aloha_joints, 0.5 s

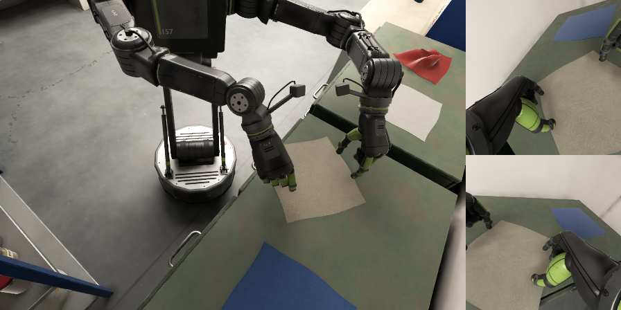R joints 91 -18 -86 39 -111 53 -118, 609 239 161, -5 39 -92, 99 13 1, 40, tips 15 9 125, 15 85 126, 6 43 74, -10 40 66, -21 39 59. L joints 76 64 -64 82 74 -65 27, 586 413 157, 2 -16 -99, -99 -14 0, 40, tips 15 -9 124, 15 -85 126, 6 -44 74, -10 -40 66, -21 -39 59. Torso joints 436. Camera 886 39 683, -55 12 -83, 13 99 6
[1.333, 1.124, -1.112, 1.430, 1.300, -1.140, 0.474, 0.42, 0.015, -0.009, 0.124, 0.015, -0.085, 0.126, 0.006, -0.044, 0.074, -0.010, -0.040, 0.066, -0.021, -0.039, 0.059, 1.585, -0.315, -1.495, 0.675, -1.937, 0.929, -2.052, 0.42, 0.015, 0.009, 0.125, 0.015, 0.085, 0.126, 0.006, 0.043, 0.074, -0.010, 0.040, 0.066, -0.021, 0.039, 0.059, 0.436]

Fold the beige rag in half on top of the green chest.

[1.290, 1.124, -1.120, 1.448, 1.279, -1.095, 0.499, 0.42, 0.015, -0.009, 0.124, 0.016, -0.084, 0.126, 0.006, -0.044, 0.075, -0.010, -0.040, 0.065, -0.021, -0.039, 0.060, 1.555, -0.303, -1.518, 0.699, -1.961, 0.904, -2.025, 0.42, 0.014, 0.009, 0.124, 0.015, 0.085, 0.126, 0.006, 0.044, 0.075, -0.010, 0.040, 0.065, -0.020, 0.039, 0.059, 0.436]
